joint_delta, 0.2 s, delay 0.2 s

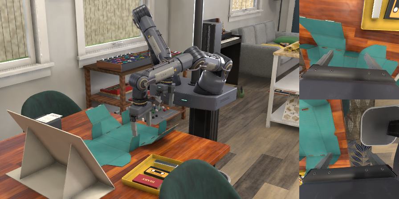R joints -29 48 16 116 -54 40 -2, 323 37 110, 12 1 -99, -99 -2 -12, 110. L joints 0 74 18 34 -36 84 -69, 644 150 115, -11 -2 -99, 99 10 -11, 100. Torso joints 510. Base. Camera 1763 1095 734, -74 -60 -31, -63 78 0

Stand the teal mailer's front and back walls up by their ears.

R417638460425449453584500 L499563491467490464471500 B500500500
